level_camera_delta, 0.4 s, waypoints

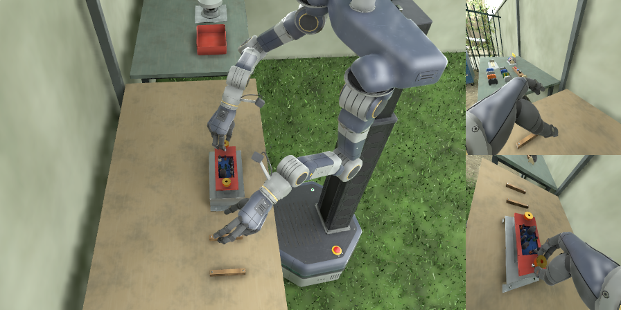R -38 1025 896, 0 100 0, -54 0 -84, 22, tips 16 27 124, 24 65 125, 6 64 125, -10 43 56, -22 41 51. L -32 932 522, -75 66 -2, 21 27 94, 85, tips 15 4 125, 24 -97 125, 6 -97 125, -10 -40 66, -21 -39 59. Base. Camera 1154, -1 77 63, 100 1 0

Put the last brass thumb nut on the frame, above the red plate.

R500503502500500501485t501509498i499494498m500496498r500500500l501499501 L500500500500500500501i500501500m500500500r500500500l500500500 B500500500
